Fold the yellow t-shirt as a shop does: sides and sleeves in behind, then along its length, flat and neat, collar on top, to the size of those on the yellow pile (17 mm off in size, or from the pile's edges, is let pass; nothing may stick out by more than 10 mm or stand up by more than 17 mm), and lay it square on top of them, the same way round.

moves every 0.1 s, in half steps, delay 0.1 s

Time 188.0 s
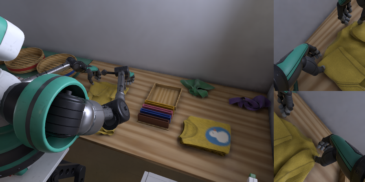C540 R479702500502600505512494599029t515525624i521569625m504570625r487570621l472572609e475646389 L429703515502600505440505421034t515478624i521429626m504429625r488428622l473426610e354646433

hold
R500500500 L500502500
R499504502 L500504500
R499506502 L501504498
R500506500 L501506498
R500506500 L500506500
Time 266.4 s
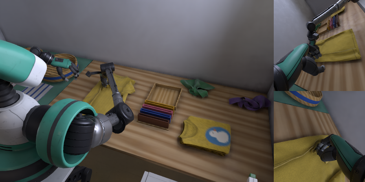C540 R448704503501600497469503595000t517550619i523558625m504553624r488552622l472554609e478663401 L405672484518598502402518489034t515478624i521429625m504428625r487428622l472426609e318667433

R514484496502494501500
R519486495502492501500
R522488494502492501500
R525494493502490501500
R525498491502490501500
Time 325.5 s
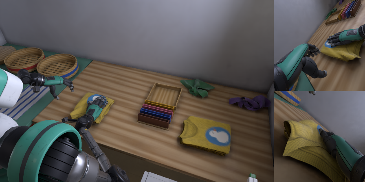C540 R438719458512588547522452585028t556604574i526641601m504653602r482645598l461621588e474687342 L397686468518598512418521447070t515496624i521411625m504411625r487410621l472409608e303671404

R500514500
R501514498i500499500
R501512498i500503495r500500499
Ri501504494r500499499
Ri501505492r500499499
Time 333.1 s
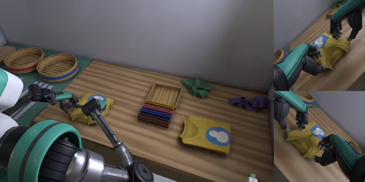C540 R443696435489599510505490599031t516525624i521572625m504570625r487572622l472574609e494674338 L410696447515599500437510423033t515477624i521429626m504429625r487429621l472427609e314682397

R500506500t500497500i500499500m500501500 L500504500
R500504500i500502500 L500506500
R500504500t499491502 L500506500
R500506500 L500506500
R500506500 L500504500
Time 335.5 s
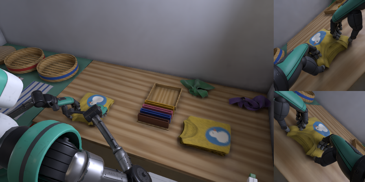C540 R443705435489599510505490599033t515523624i521570625m504571625r487572622l472574609e493676335 L410705447515599500437510423033t515477624i521429626m504429625r487429621l472427609e313683394

L501504498
Ri500500501 L501504498
R499504502 L500504500
Lm500499501
Ri500501500 L500506500
R500504500
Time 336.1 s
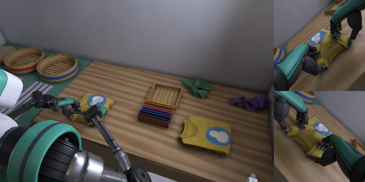C540 R443705435489599511505490599033t515523624i521570626m504571625r487572622l472574609e493676335 L410706447515599501437510423033t515477624i521429626m504429625r487429621l472427609e313683394

hold
L500504500497500501500
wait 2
Rt500504500i500496500m500497500r500497500l500497500 Lt500497500i500504500m500503501r500503500l500503500
R499504502t500505500i500495500m500495500r500495500l500495500 L503506502t500495500i500506500m500505500r500504500l500505500
R499506506t500505500i500494500r500495500 L505506503i500506500m500505500r500505500l500505500
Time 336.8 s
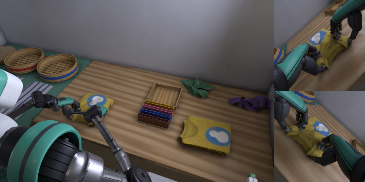C540 R443705435489599511506490599028t515525625i521568626m504569625r487569622l472571609e493676335 L410706447515599501437510423028t515475624i521432626m504431625r487431621l472429609e313683394

R501506507t500505500i500494500m500495500r500495500l500495500 L504506505t500496500i500506500m500505500r500504500l500505500
R500504504t500505500i500494500m500496501r500495500l500494500 L503506504t500496500i500506500m500505500r500504500l500505500
R500504504t500505500i500494500m500496501r500495500l500494500 L503506502t500496500i500506500r500504500l500505500
R501506507497500501500t500506499i500493499m500495500r500495500l500494500 L505506503t500496500i500507499m500504500r500504500l500505500
R501506507t500507499i500492499m500494499r500495500l500494500 L504506505t500495500i500507500m500504501r500505500l500505500
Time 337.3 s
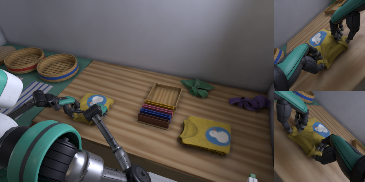C540 R443705437489599511506490599018t515529625i521561626m504563626r487562622l472563609e492676336 L411706448515599501437510423017t515470625i521439626m504437625r487437621l472437609e314683394

R499506506i500493499m500495500r500495500l501494500 L504506505t500495500i500507500m500504501r500505500l500506500
R500506504t500506499i500494499m500495500r500495500l501494500 L504506505t500494500i500507500m500504501r500505500l500506500
R502506505t500501499i500493499m500495500r500495500l500494500 Lt500493499i500509498m500504500r500505500l500506500
R501506507m500495500r500495500l500494500 L504508505t500492499i500509497m500505500r500505500l501506500
R501506507i500494499m500495500r500494500l500494500 L504506505t500497499m500505500r500505500l501506500
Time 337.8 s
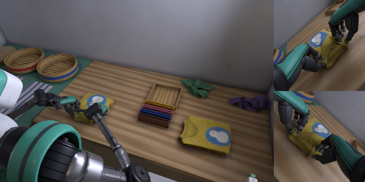C540 R443705438489599510506490599010t515529625i522553626m504555625r487553622l472553610e492676338 L413705450515599500437510423006t515467625i522449626m504444625r487446621l472447610e316683396

Ri500494499m500495500r500494500 Lt500488497i499506498m500501500r500506500
Rm500495500 Lt502474490i498513495m500504498r500506500
Rm500494500 Lt504462483i497519491m501507496
R500506500t501512497i499495498m501497498 Lt504463482i497521490
Rt502527492i498488495m501494496
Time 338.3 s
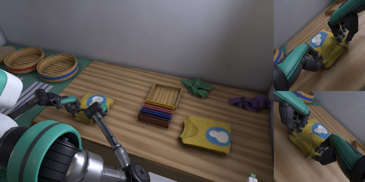C540 R443705439489599510505490599007t515528625i522549625m503551626r487547622l472549610e491676339 L413705450515599500437510423001t515463624i522449626m504445624r487453622l473451609e316683396

Rt504538485i497482492m501491495 Li497522489m500508496
Rt504538483i497481490m501490495
Rt504537483m501489495
Ri497481490m501488494 Lt505465482i497523489
hold
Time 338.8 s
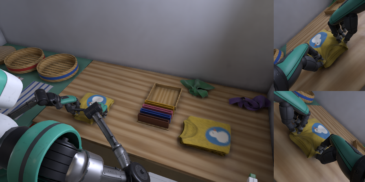C540 R442705439489599510505490599002t515533624i521549625m504551626r487547622l472549610e491676339 L413705450515599500437510423000t514462624i522448626m504445624r487453622l473451609e316683396

Rt504536483
Ri497479489
R503502502 L501500503500498500500
R503494502501500498500 L501492503502498501500
R503488504504500497500 L501484503503500499500
R503480504506500497500t504536483 L503478504505500498500
R503474504506500497500 L502474505506500497500
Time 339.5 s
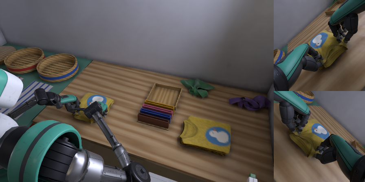C540 R443703439490599511505489599002t515534624i521550625m503551626r487547622l472548610e492676339 L413704450515599501438511423000t514462624i522448626m504445624r487453622l473451609e316683396

R501472503508500498500 L503472504506500497500
R500472504508500498500 L501472503508500498500
R502472505508500498500 L501472503509500496500
R502474505508500498500 L502474505509500496500
R503476504508500498500 L502476505508500498500
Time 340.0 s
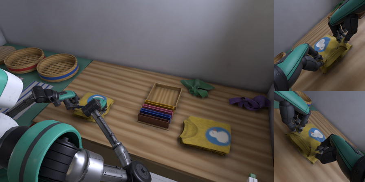C540 R443696440492598518505482598002t515534624i521550626m503551626r487547622l472548610e492675339 L414696452518598508438518424000t514461624i522448626m504445624r487453622l473451609e316683397

R501478503506500497500 L501478503506500497500
R501482503506500497500 L501482503506500497500
R501490503
hold
L500500500
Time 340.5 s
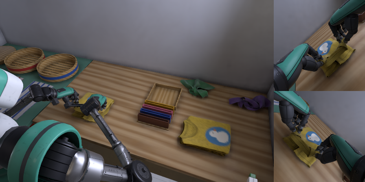C540 R444691441494597524504476597001t515534624i521550626m503551626r487547622l472548610e493675339 L414691453520597514439524425000t514461624i522448626m504445624r487453622l473451609e316682397

hold
R498500499
hold
R498504499497500501500 L500504500497500501500
R501510498 L501510498496500503500
R501514498495500502500 L501514498494500503500
R501518498492500502500 L499516497494500503500
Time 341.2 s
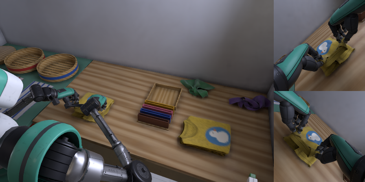C540 R444693441494597522505478597001t515534624i521550626m503551626r487547622l472548610e493675339 L414693453519597512438521424000t514461624i522448626m504445624r487453622l473451609e316682398

R498518499492500502500 L498518499494500503500
R498520499494500503500 L498520499492500502500
R499520497493500505500 L499520497492500502500
R499522497491500504500 L499522497492500502500
R499522497492500502500 L499522497494500503500
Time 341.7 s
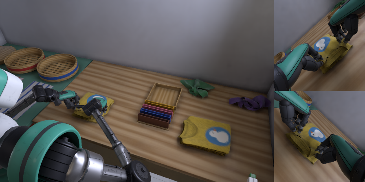C540 R443698441491598515505486599001t515534624i521550626m503551626r487547622l472548610e492675340 L414698452517598505438515423000t514461624i522448626m504445624r487453622l473451609e317683398

R501520498495500502500 L499522497494500503500
R499518497495500502500 L499520497494500503500
R499518497495500502500 L499518497495500502500
R498518499495500502500 L500514500495500502500
R498514499496500503500 L500514500
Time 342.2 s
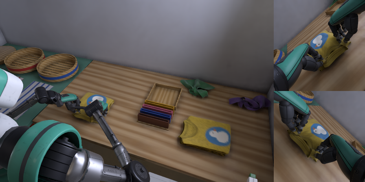C540 R443704440489599509505492600001t515534624i521550626m503551626r487547622l472548610e491676340 L413704451515599499438508422000t514461624i522448626m504445624r487453622l473451609e318683397

R500508500
R501506498
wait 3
R500504500
L500504500
hold
hold
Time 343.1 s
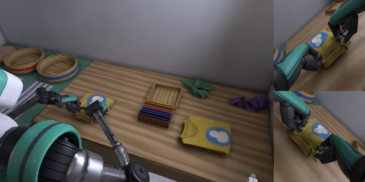C540 R443705440488599508505492600001t515534624i521550626m503551626r487547622l472548610e491676340 L413705451514599499438508422000t514461624i522448626m504445624r487453621l473451609e318683397

L500502500
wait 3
R501502498t503532486i497482491m501491495r500502500l499503500 L498504499t505470485i497520491m501506497r500497501l499498500
R500504496t501512495i499500499m501507499r499512501l497511502 L497504498t503491496i499499500m500493501r499488502l496488502
R499504493t500486501i500524502m501521501r498528502l498527502 L496502495t501518501i499477502m500477502r499472502l498470502
R499502493t499473501i499529501m500531501r500535500l500531500 L496502495t501531501i499470499m500473501r500466500l500472501
R501502494t500470500i499530498m501527499r501524499 L496502495t501534501i499474498m501476500r501473498l503478498
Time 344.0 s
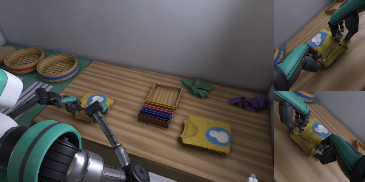C540 R443705439488599508505492600018t515530624i522562627m504564626r486567624l469568612e491676339 L413705450514599498438508422019t515468624i521435628m504431626r486434624l469430612e317683396

R501502494t500484499i498523496m501521498r502511498 L496502495t500518499i499480495m501484498r503484497l502489497
R501500494t500496499i499515496m502513497r501503499l502506498 L496500495t500505500i499487496m500490499r502491497l501494498
R500500496t500501500m501508499 L496500495t500499500i500497499m500495499r500499500l501497499
R498500495i501497501m500502500 L496500495i501504502r499502501
R499500493i501493502m499495501 L496500495i501506502m500501500
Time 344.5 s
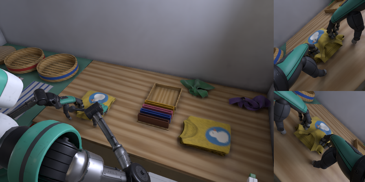C540 R443705437488599508505492600068t515508624i520592623m505592623r488585622l472586609e492676338 L412705449514599498438508422066t515492624i520410624m504409624r488412621l472413609e316683395

R499502493m499493501 L496500495m500504501r500502500
R499504493i500496501m500494501 L497502494m500506501
R497504494m500497501 L497502494r500501500
R497504494m500498501 L497504494m500504500
R499504493 L496504495
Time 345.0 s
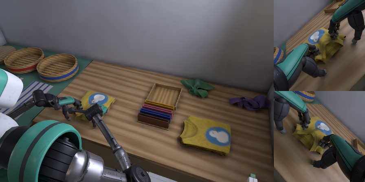C540 R443705435488599509505492600061t515509624i521585625m504586625r488585622l472587609e492676336 L411706448514599499438508422061t515491624i521415625m504414625r488415621l473413609e314683394

R500504491 L496502495
R499504493m500497500 L496502495m499503501
R499504493i500499501 L497502494
R500504491 L497504494
R500504491 L496504495
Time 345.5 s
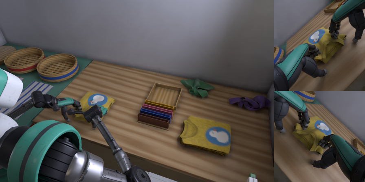C540 R442706434488599509505492600061t515509624i521585626m504585625r488585622l472587609e492676335 L410706446514599499438508422061t515491624i521415625m504415626r488415621l473413609e313683393

R501506494m500497500 L496504495497500501500
R501506494 L495504493
R501504494
R500504496i500499499m499497500 Lm500503499
hold
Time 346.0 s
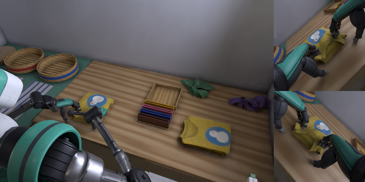C540 R442706432488599509505492600060t515509624i521584626m504585625r488585622l472587609e493676333 L409706445515599499438508422061t515491624i521415625m504415626r488415621l473413609e312683392

Lr499500501
Rm500497500
Lm501503500
hold
R501500498 L498500499
R501486498e484496496 L500486500e504488493
R500466500e473486492 L500466500500500500500r500500499e509472489
R500450500e471474491 L500450500m500501500r501500499e509458489
R499448497m500502500e474470493 L499448497m499498500e508458493
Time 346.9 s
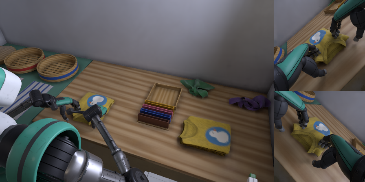C540 R443702432488599508505492600059t515509624i521584625m504582625r488585622l472587609e490675332 L409702445514599498438508422059t515491624i521415625m505418625r487415622l473413609e313680391

R500454500i500501500e478470494 L500454500e508460493
R499466502e477470492 L499464502e506462490
R500480500m500501500e476474489 L500478500e505464487
Re483490490 L500492500e503482490
hold
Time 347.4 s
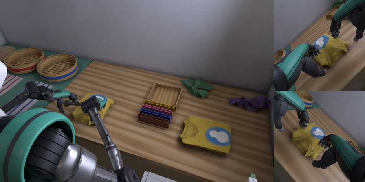C540 R442691432488599508505493600060t515509624i521584625m504584625r488585622l472587609e484667330 L409691445514599498438508422060t515491624i521415625m504416625r488415621l473413609e314670389

L500504500
R501498503
hold
R500500500 L500500500499500502500
R500506500497500501500 L501504503497500501500
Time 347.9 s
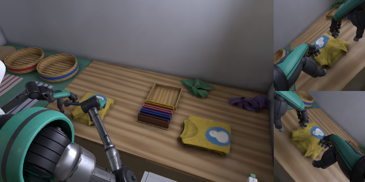C540 R443691432488599508505493600060t515509624i521585625m504584625r488585622l472587609e483667330 L409692445514599498438508422060t515491624i521415625m504416625r488415621l473413609e314670388

R501512503495500502500 L502510508496500503500
R503516504495500502500 L505516512495500502500
R503520504495500502500 L505518512495500502500
R503522504495502502500 L504520509494500503500
R501522503495502502500 L502522505
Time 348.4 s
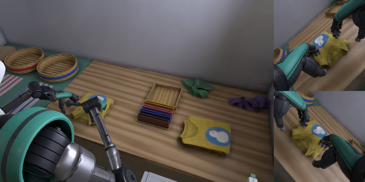C540 R443695433487599504505497600060t515509624i521585625m504584625r488585622l472587609e482667331 L409695447513599494437504422060t515491624i521415625m504416625r488415621l473413609e316670390

R500522500496500503500 L501522503497500501500
R500524500 L500524500
R500522500 L500522500
R500520500 L498520499
R500518500 L500518500
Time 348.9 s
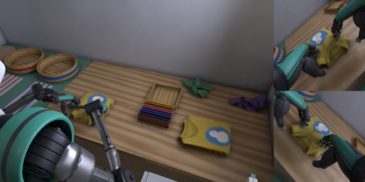C540 R443701433486599501506500600060t515509624i521585625m504584625r488585622l472587609e481668330 L410701448511599492437501422060t515491624i521415625m504416625r488415621l473413609e317670389

R500512500 L500514500
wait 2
R501500498
hold
R500500500
hold
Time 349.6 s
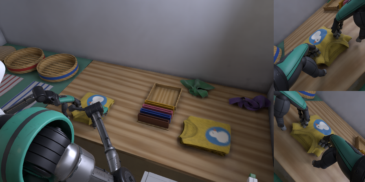C540 R443704433486599501506499600060t515509624i521585625m504584625r488585622l472587609e481669330 L409704448512599492437501422060t515491624i521415625m504416625r488415621l473413609e317670388

L500500500
R500502500 L500502500
L500504500
R498504499 L501504498
L501504498
R500502500 Lm501499500
Lm501499501
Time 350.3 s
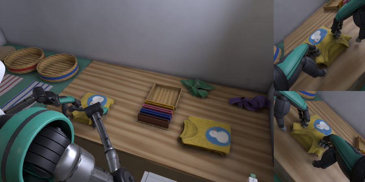C540 R443705433486599502506499600060t515509624i521585625m504584625r488585622l472587609e481669330 L410705448512599492437501422060t515491624i521415625m504416625r488415621l473413609e317671388

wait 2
Ri500499500m501501500
R499500497i500499501 L499502497r499500501
R498502492 L498502492
R493502487m500501501 L493502487
R492502482 L492502482
R491502479m500499501 L491502479
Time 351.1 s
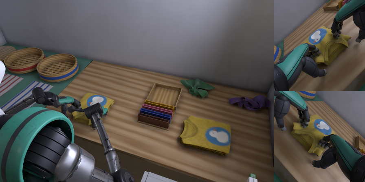C540 R443705432486599502506499600061t515509624i521585626m505585625r488585622l472587609e481669328 L409705446512599492437501422061t515491624i521415625m504414626r487415622l473413609e316671387

R490502476 L490502476m500502499
R489502475 L490502476r500500499
R490502474 L490502474
R488502473i500499499m499498499 L488502473m499501500
R487502470 L488502473r501500500
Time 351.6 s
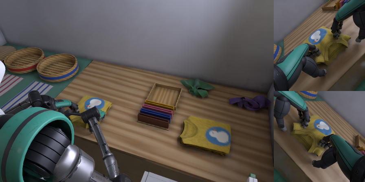C540 R440705425486599502506499600061t515509624i521584626m504585626r488585622l472587609e481669322 L406705439512599492437501422060t515491624i521415625m504415625r487415621l473413609e311671382

R487502470 L489502471
R489502471m500499500 L490502469
R489502471 L487502470r500501500
R487502470 L487502470m500502501
R487502470500500500500 L487502470
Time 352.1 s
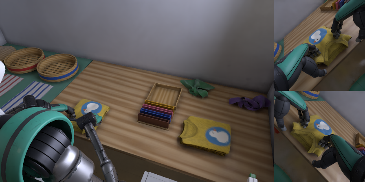C540 R437705418486599502506499600060t515509624i521584625m504584625r488585622l472587609e481668317 L404705433512599492437501422061t515491624i521415625m504415625r488415621l473413609e308670378

R487502470 L487502470
R487502470501500498500 L489502471500500500500
R488502473503500499500 L489504471503500499500
R488504473505500498500i500500501m500499501 L489504471504500497500m501502500
R490504474505500498500 L489504471505500498500
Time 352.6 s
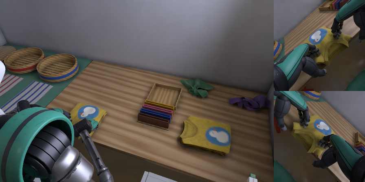C540 R434705410487599504506497600060t515509624i521584625m504584625r488585622l472587609e481668310 L400705425512599494437503422060t515491624i521415625m504416626r488415621l473413609e303668373

R490504474506500497500 L490504474505500498500
R490504476506500497500 L492504477505500498500
R491504479505500498500 L493504480504500497500
R494504483504500497500 L492504482504500497500
R493504487 L494504485504500497500m500501499
